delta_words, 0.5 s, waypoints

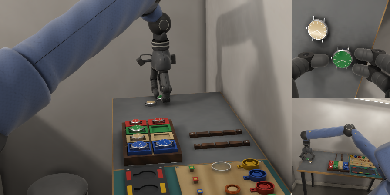R 32 544 1619, 0 100 0, -19 0 98, 42, tips 0 -33 159, 15 32 161, -15 32 160. Base. Camera 550, -1 32 95, 100 5 0

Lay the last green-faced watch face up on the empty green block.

R left 1 down 5 close 13t500507498i500493498m500494499 B500500500
